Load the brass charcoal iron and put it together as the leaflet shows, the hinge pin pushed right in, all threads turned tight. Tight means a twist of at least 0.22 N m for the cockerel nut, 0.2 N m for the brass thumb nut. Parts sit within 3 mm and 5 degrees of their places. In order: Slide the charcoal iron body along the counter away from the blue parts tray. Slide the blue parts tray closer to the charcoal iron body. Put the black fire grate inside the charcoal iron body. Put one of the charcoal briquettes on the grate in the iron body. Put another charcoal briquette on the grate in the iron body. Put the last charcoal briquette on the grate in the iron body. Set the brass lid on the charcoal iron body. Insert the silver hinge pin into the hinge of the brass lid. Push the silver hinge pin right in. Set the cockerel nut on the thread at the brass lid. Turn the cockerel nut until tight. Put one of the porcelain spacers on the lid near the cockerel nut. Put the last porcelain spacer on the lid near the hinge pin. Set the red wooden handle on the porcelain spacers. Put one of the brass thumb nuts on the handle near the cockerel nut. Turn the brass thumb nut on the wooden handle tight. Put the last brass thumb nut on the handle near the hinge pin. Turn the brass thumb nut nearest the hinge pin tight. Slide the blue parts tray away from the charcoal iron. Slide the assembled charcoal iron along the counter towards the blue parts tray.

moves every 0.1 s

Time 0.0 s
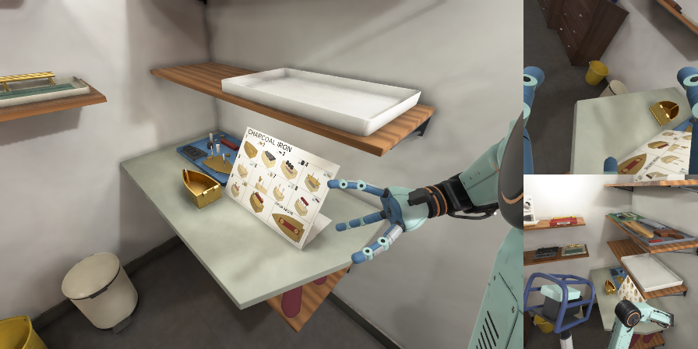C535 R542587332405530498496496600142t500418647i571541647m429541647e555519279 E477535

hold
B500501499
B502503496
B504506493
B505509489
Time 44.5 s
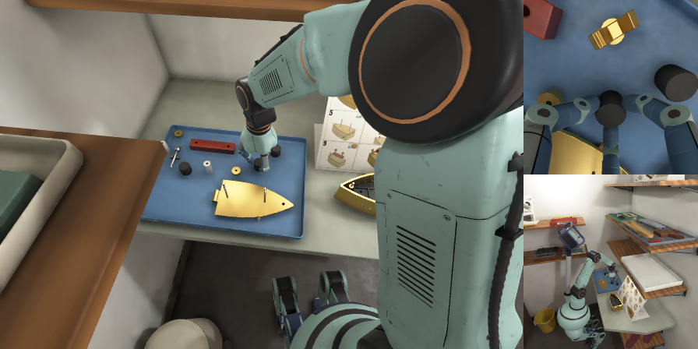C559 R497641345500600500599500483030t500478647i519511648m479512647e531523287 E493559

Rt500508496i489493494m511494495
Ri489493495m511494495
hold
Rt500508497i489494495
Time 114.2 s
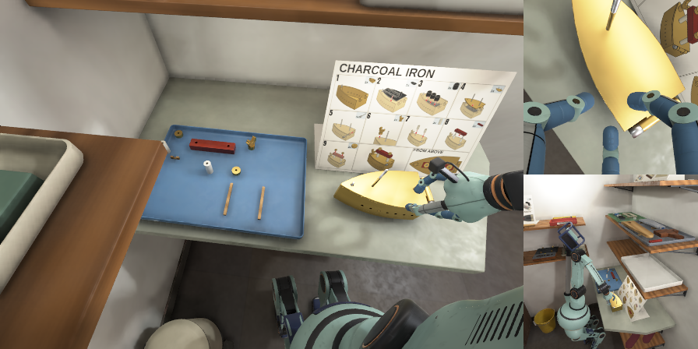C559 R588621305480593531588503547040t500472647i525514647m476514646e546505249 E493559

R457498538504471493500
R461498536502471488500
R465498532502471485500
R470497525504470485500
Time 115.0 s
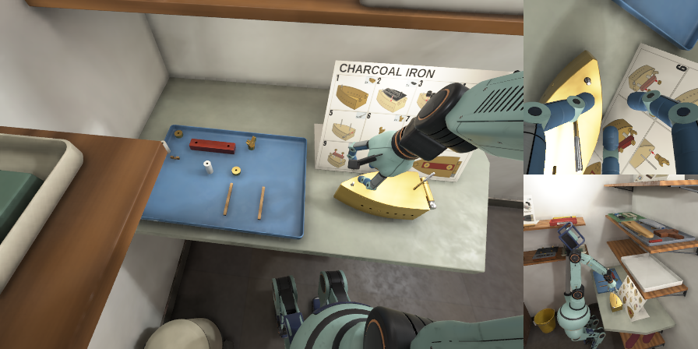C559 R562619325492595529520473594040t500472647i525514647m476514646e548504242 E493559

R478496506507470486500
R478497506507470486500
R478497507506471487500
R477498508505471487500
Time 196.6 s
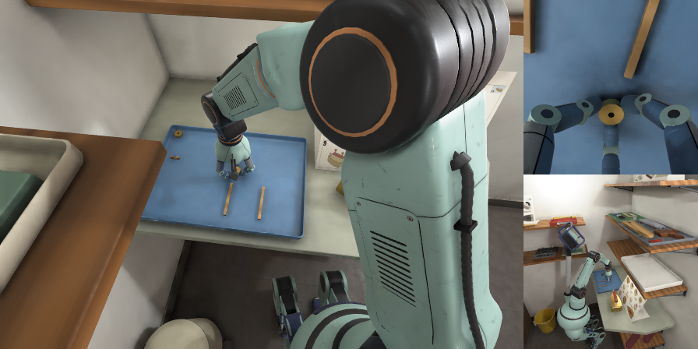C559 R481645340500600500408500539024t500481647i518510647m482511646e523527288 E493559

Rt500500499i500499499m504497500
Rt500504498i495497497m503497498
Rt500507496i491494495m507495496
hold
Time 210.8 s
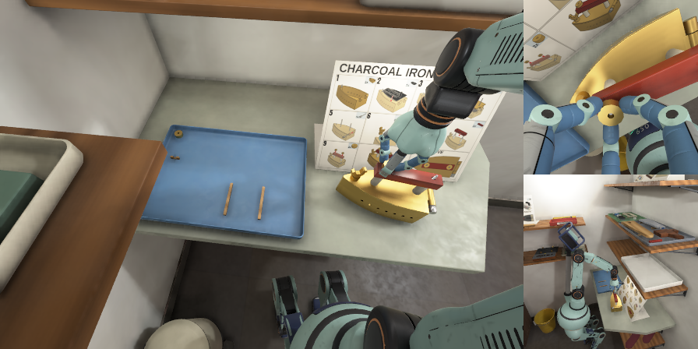C559 R573610321501600499522499402022t500481647i517509647m484510647e549505250 E493559

R500499501500509500500t500497500i503502500m497502500
R500499501499467500500t500496500i503502500m496502500
R500500500499449500500
R500500500500446500500m498501500
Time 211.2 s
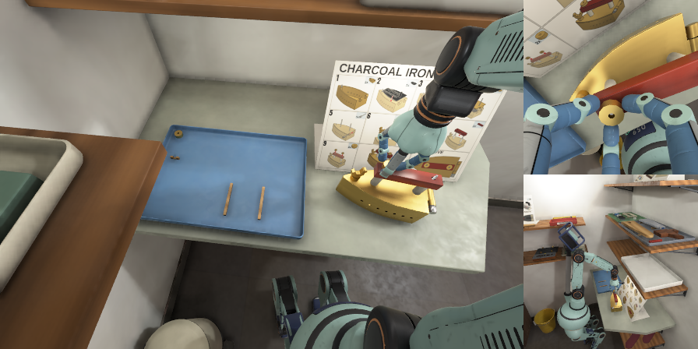C559 R573610322501600499536498407028t500478647i519511647m481511647e549505250 E493559

R500500500500445500500
R500500499499445500500
R500500500499446500500
R500500500500446501500
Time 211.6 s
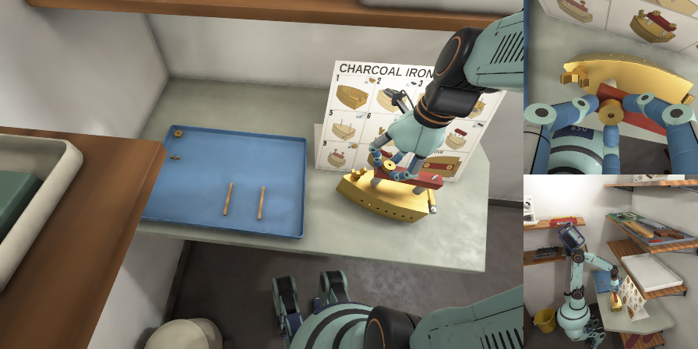C559 R573610322501600499596499474031t500477647i520512647m480512647e549505250 E493559

R500500500500445501500
R500500500499446500500
R500500500499446500500
R500500500500446500500
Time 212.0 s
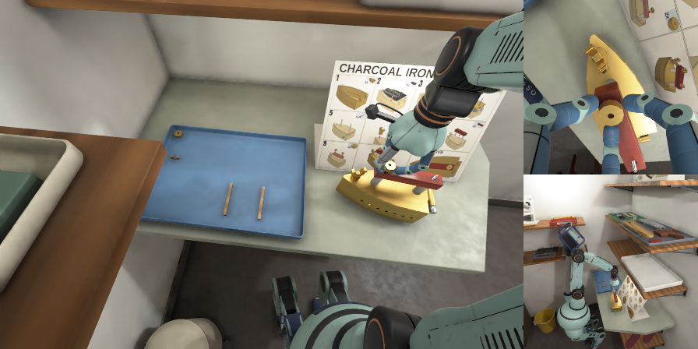C559 R573610322501600499584500554031t500477647i520512647m480512647e549505250 E493559

R500500500500445500500
R500500500499445500500
R500501500499446500500
R500500500499446500500
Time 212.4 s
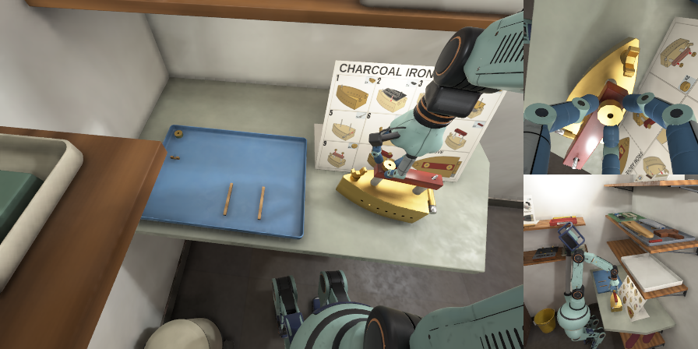C559 R573610322501600499517501599031t500477647i520512647m480512647e549505250 E493559

R500500500500446500500
R500500500500445501500
R500500500499445500500
R500500500499446500500
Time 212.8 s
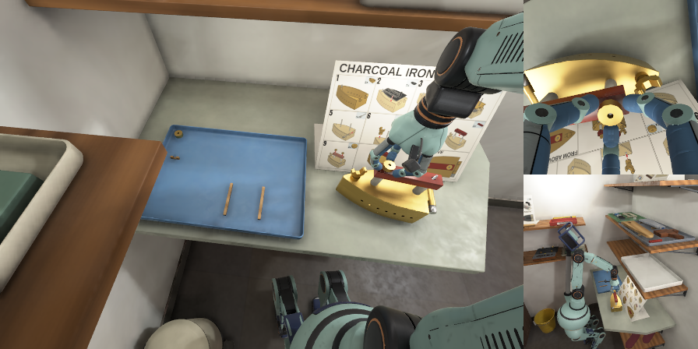C559 R573610322501600499438501579031t500477647i520512647m480512647e549505250 E493559

R500500500500447500500
R500500500500446500500
R500500500499446500500
R500500500499446500500
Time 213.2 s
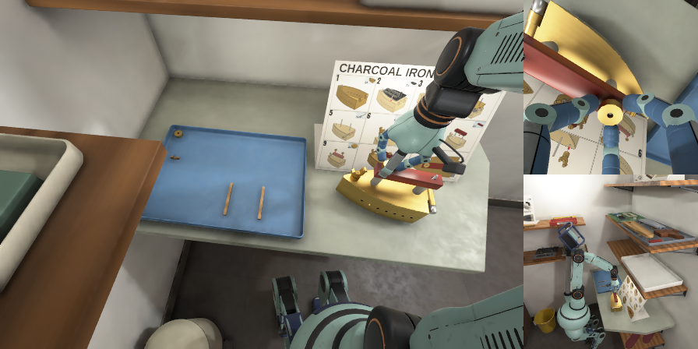C559 R573610322501600499400501509031t500477647i520512647m480512647e549505250 E493559

R500500500500446500500
R500500500500445500500t500506500i495497500m505497500
R500500500500446500500
R500500500499449500500t500506500i495497500m505497500
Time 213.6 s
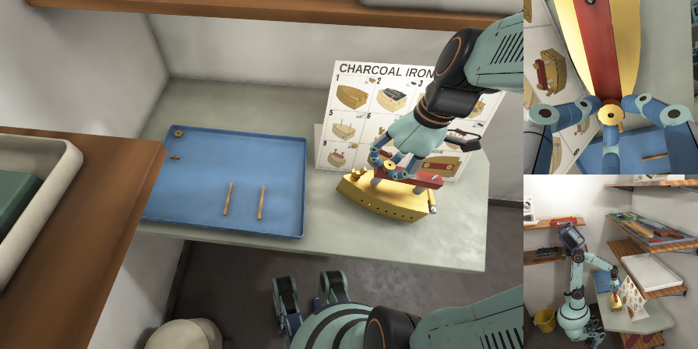C559 R573610322501600499426500433024t500480647i518510647m483511647e549505250 E493559

R500500500500468500500t500500499i499499499m505497499
R500500500t500504498i495496497m505497498
R500500500500499500500t500508497i491493495m508495496
Rt500511496i488491494m511494494
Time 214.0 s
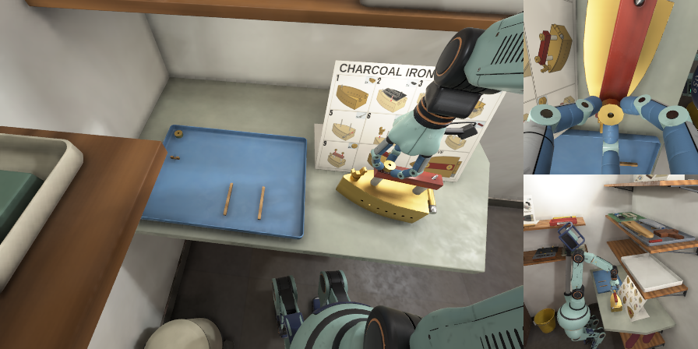C559 R573610322501600499448500415022t500481647i516511647m484509647e549505250 E493559

R501500500500504500500
R500499500500523500500i489491494m511494494
R500499500500543500500
R500500500500552500500
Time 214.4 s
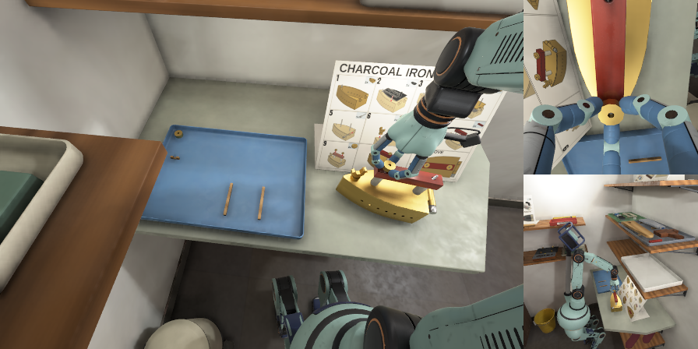C559 R573610322501600499429500430021t500482647i516510647m485510647e549505250 E493559

R500499500500554500500
R500499500501555500500
R500500500501554500500
R500499499500555500500
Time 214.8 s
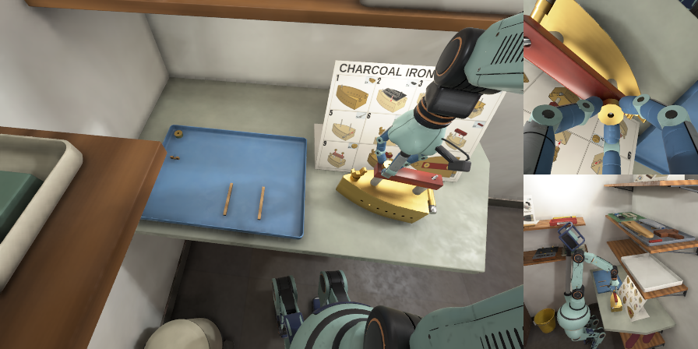C559 R573610322501600499401501515021t500482647i516509647m485510646e549505250 E493559

R500499499500554500500m509492495
R500500500500555500500
R500499500500554500500
R500499500500554500500
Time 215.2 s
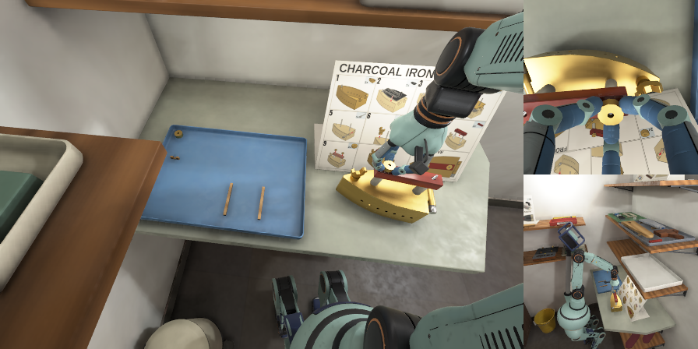C559 R573610322501600499444501583021t500482647i516509647m485510647e549505250 E493559

R500499500501555500500
R499499500501554500500
R499499500500554500500
R500499500500554500500
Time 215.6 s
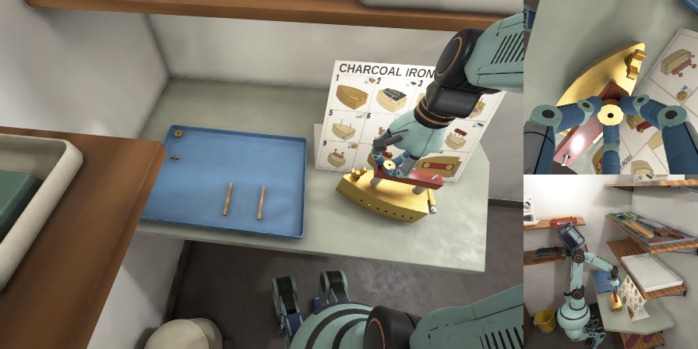C559 R573610322500600499513501599021t500482647i516510647m484509647e549505250 E493559

R499499500501555499500
R499499500501555499500
R500499500501554500500
R500499500500554500500
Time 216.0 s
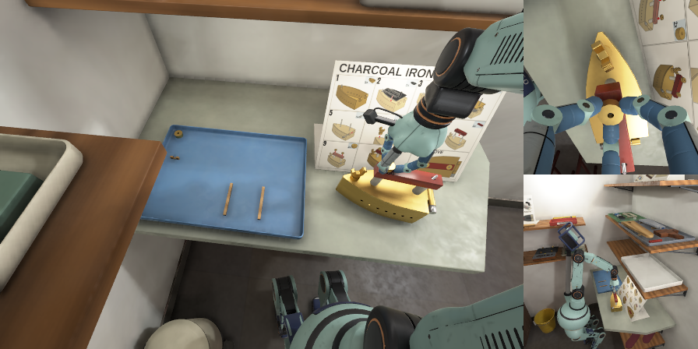C559 R573610322501600499582500557021t500482647i516510647m484509647e549505250 E493559

R499499500500554500500
R499499501501554500500
R500499500501554500500i490491494
R500499500501555500500
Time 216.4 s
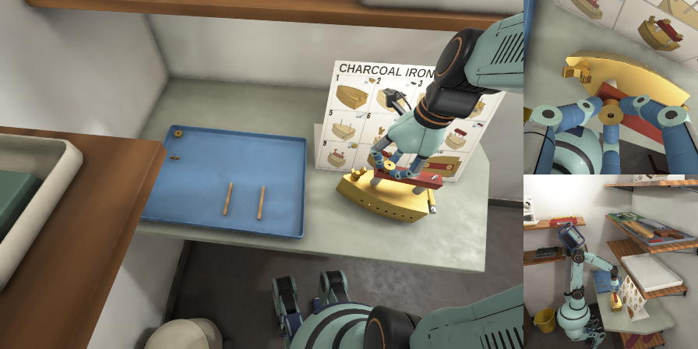C559 R573610321500600499598499479021t500482647i516510647m484510647e549505250 E493559

R500499501500554500500
R500499501500554500500
R500499501500555499500t500507497i492493496m508494496
R500499501500555499500t500502499i497498499m503498499
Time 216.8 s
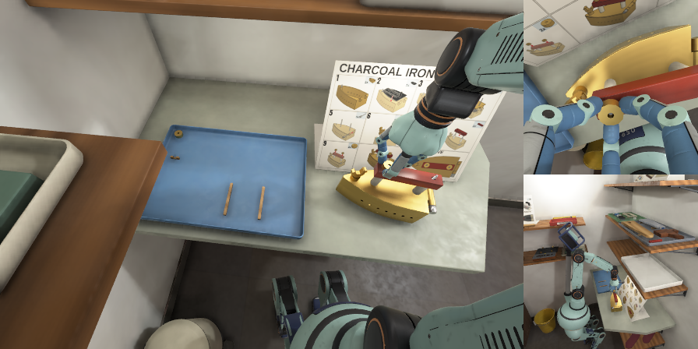C559 R573610321500600499541499409021t500482647i516510647m484510647e549505250 E493559

R500499501501547500500t500499500i501501500m499500500
R500499500501509500500t500497500i503501500m497501500
R500499500500468500500t500495500i504502500m495502500
R500500500499450500500
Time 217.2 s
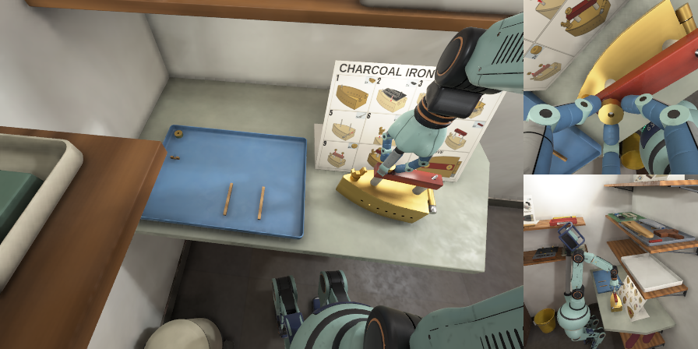C559 R573610322500600499527499404027t500479647i519511647m482511647e549505250 E493559

R500501500499447500500t500497500
R500500500500446500500i501500499m499500499
R500500500500446500500i500500499
R500500500500446500500
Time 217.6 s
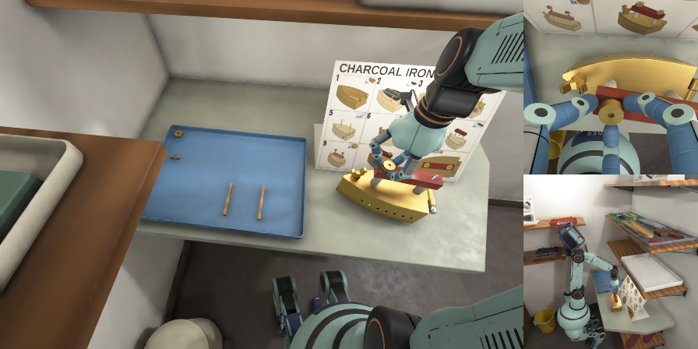C559 R573610322501600499589499454032t500476647i520512647m480512647e549505250 E493559

R500500500499446500500
R500500500499446500500
R500500500500445500500
R500500500500446500500
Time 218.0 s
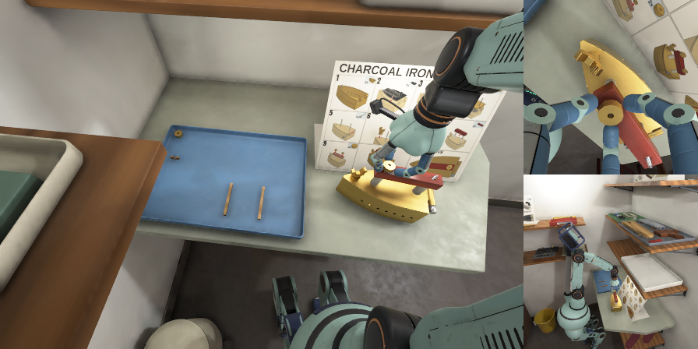C559 R573610322501600499594499534032t500476647i520512646m480512646e549505250 E493559

R500500500499446500500
R500500500499447500500
R500500500499446501500
R500500500499446501500
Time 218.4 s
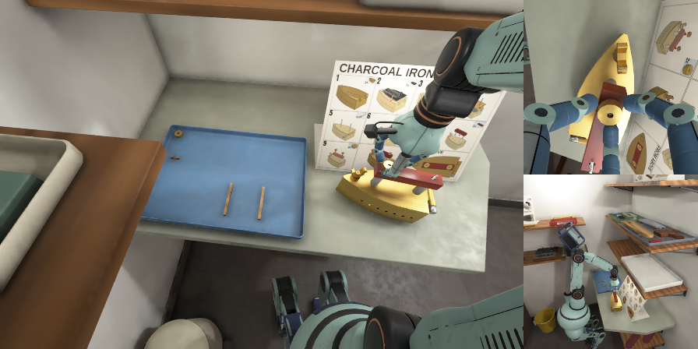C559 R573610322501600499539501592032t500476647i520512646m480512646e549505250 E493559

R500500500500446500500
R500500500500446500500
R500500500500446500500
R500500500499446500500
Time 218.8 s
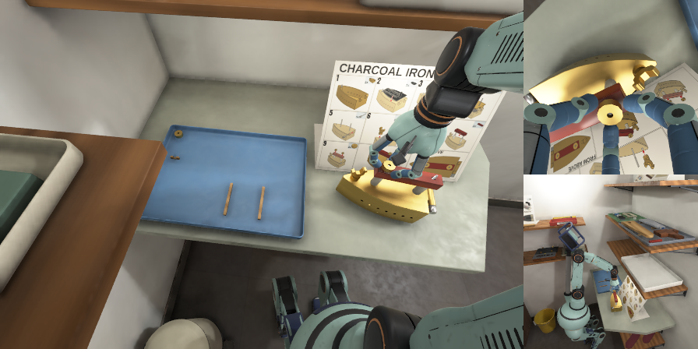C559 R573610322500600499459501591032t500476647i520512646m480512646e549505250 E493559

R500500500499447500500
R500500500500447500500
R500500500500446500500
R500500500500446500500
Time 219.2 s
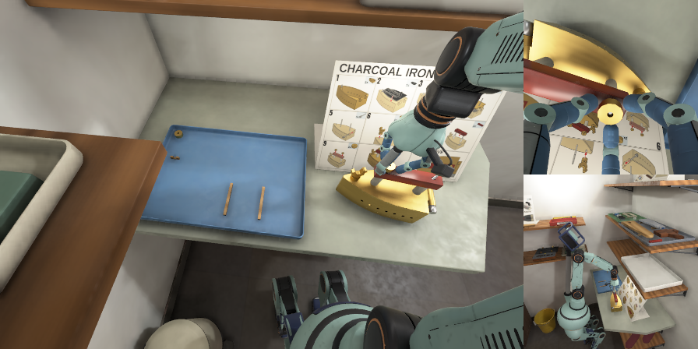C559 R573610322501600499405501532032t500476647i520512646m480512646e549505250 E493559

R500500500499446500500t500506499i496498500m504498500
R500500500499447500500
R500500500500450500500t500506499i496497500m504498500
R500500500500469500500t500499500i496497500m504497500
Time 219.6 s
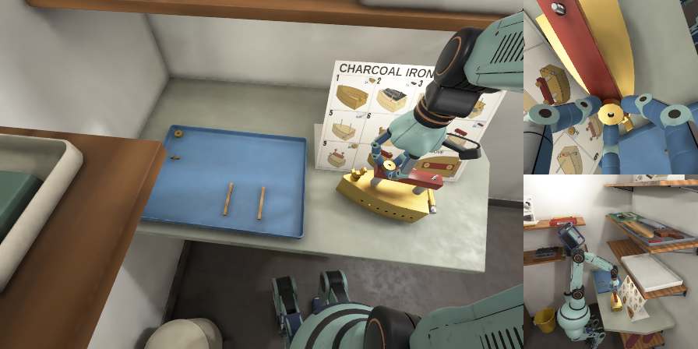C559 R573610322501600499407500463025t500480647i518511647m482511646e549505250 E493559

R500500500500489500500i501500500m504497500
Rt500503499i498498499m502499499
Rt500507498i493496497m506497497
Rt500509497i489494495m509495495
Rt500513494i484491491m515492491
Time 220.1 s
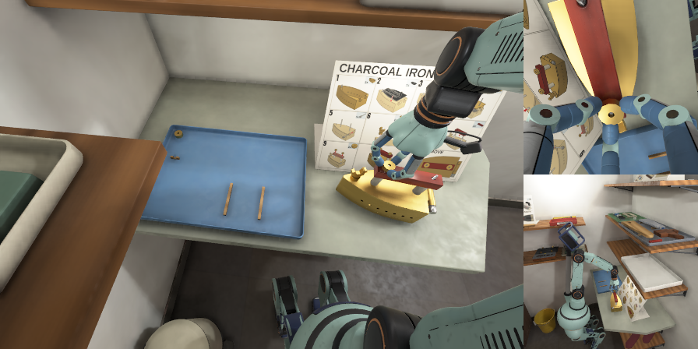C559 R573610322501600499416500446022t500481646i517510647m484509646e549505250 E493559

R500500500500504500500t500517491i478487486m521488486
R500500500500523500500t500517491
R500499499500543500500m521489487
R500499499501552500500t500518491i477487485m522489486
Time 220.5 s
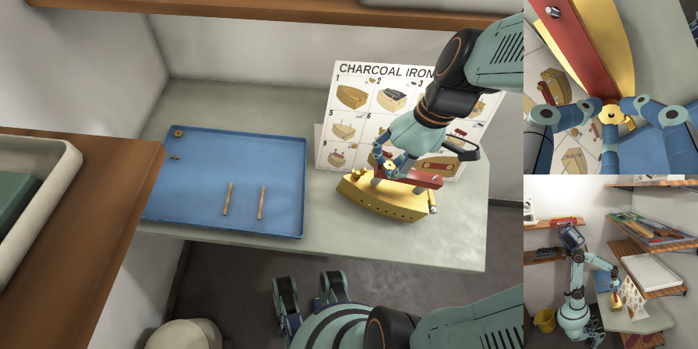C559 R573610322501600499403500477020t500482646i516509646m485508645e549505250 E493559

R500499500501554500500t500520490i474485483m525487484
R500499500500554500500t500522488i472483480m527486481
R499499500500554500500t500523487i471483479m529485480
R499499500500554500500i471483478
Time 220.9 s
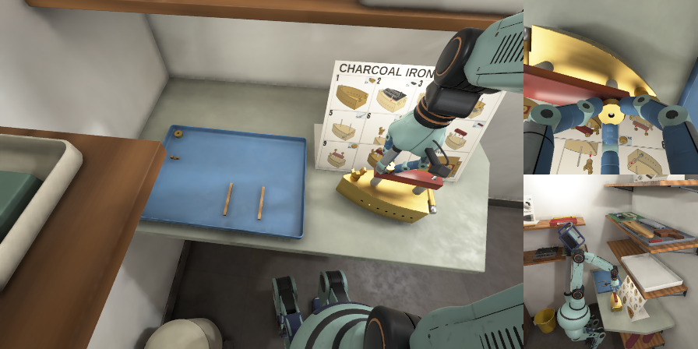C559 R573610322501600499417501556019t500482646i516509646m485507645e549505250 E493559

R499499500501553500500m528486480
R499499500501553500500
R499499500501555500500
R499499500500554500500
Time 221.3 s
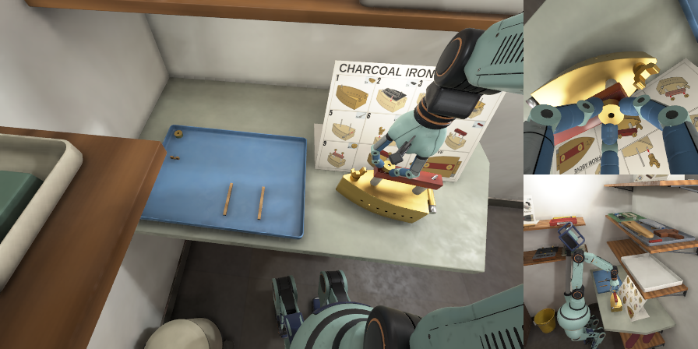C559 R573610322501600499474501597019t500483646i515510646m485507645e549505250 E493559

R499499500500554500500
R499499501501554500500
R499499501501554500500
R499499501501554500500m529487480
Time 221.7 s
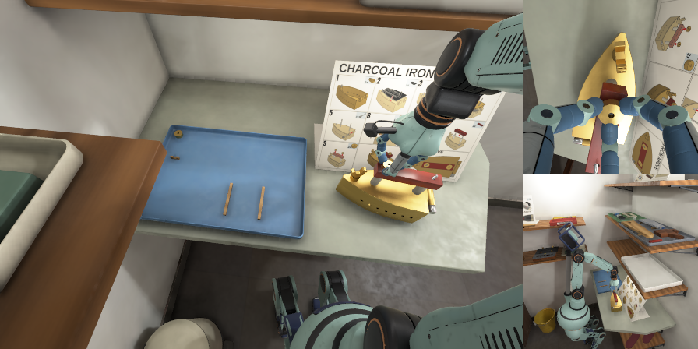C559 R573611321500600499562501579019t500483646i515510646m485507645e549505250 E493559

R500499501500554500500
R500498501500554499500
R500499501501554499500
R500499501501555500500
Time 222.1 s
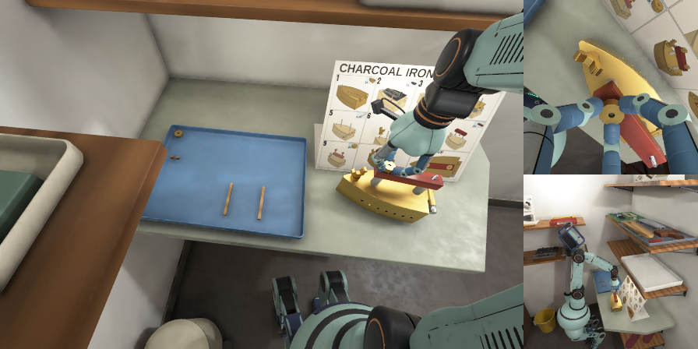C559 R573611321501600499600499509019t500483646i517507646m487510645e549505250 E493559

R500498501501555500500i469486479m526483481
R500498501500554499500i467491479m524479480
R501498500500550499500t500522487i466495480m521475481
R501498500501532500500i465497480m519473481
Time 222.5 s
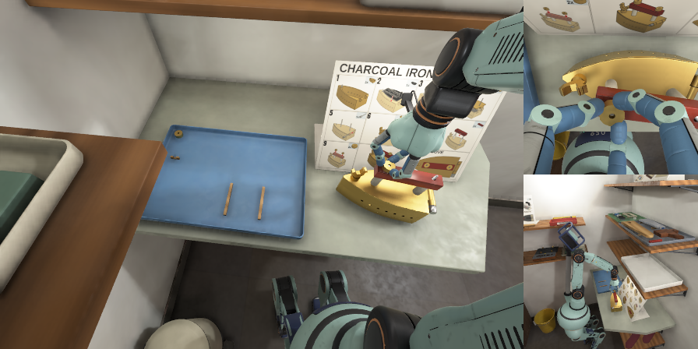C559 R573611321501600498576498435019t500484645i518501645m491515645e549505250 E493559

R501498500501511500500i465498480m519472481
Ri464499480m519471480
Ri464500480m519470480
R501498499500503500500i464501480m518469480
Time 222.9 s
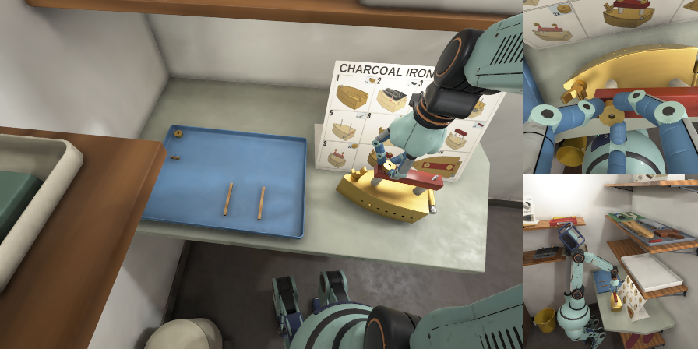C559 R573611322500600499569499428019t500484645i518501645m490515645e549505250 E493559

R500498499500512500500
R500498499500520499500t501522487i464502480m517468480
R500498499500516499500t501522487i463503479
R500498499500507500500t501522487i463504479m517467479
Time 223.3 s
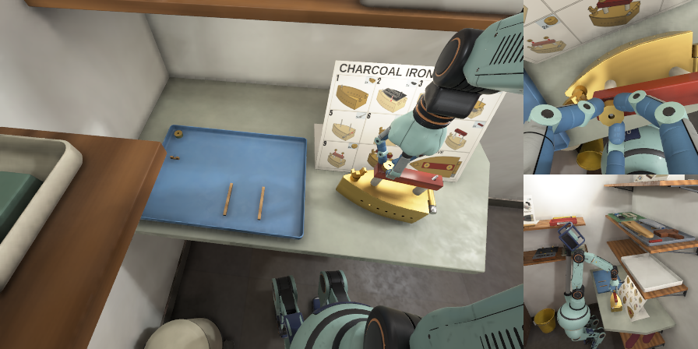C559 R573611322501600499555499416019t500484645i517502645m489514645e549505250 E493559

hold
Rt501522487i463505479m517466478
R500498499500503500500
R500498499500512500500t501522487i463505480m517465478
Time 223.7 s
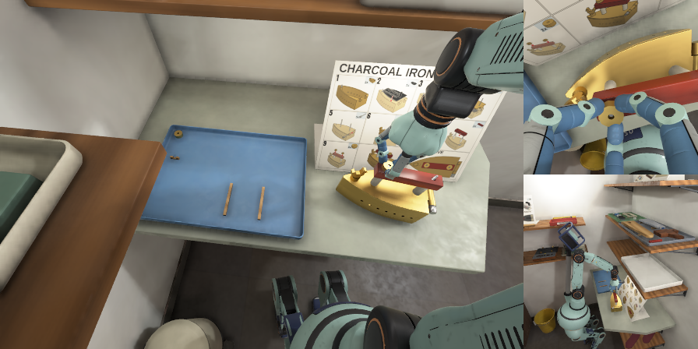C559 R573611322501600499552499414018t500484645i516505645m486513646e549505250 E493559

R499499499500521500500
R498499498500516500500
hold
hold
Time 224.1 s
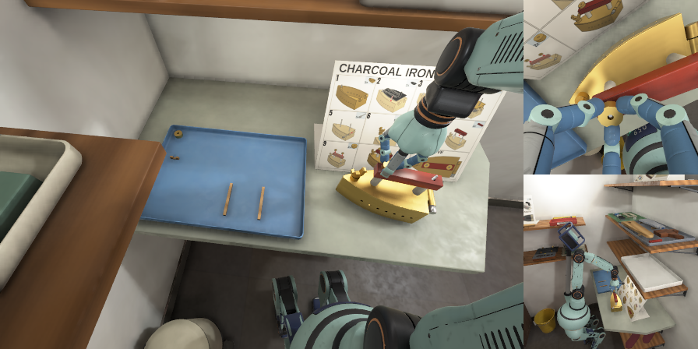C559 R573611322501600499535499406019t500484645i515507646m484511646e549505250 E493559

R498499499500502500500t501517491i472499485m519475483
Rt500506497i491499496m507492496
Rt500499500i501500500m499500500
Rt500497500i502502500m497501500
R499499499t500495500i503504500m494501500
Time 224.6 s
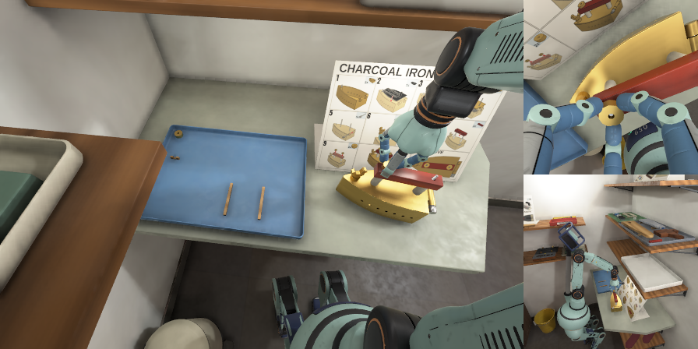C559 R573610322501600499534499406024t500481646i519505646m483513646e549505250 E493559

Rt500494500i504507500m494501500
Rt500495501i503507500m496500500
hold
Ri501502500
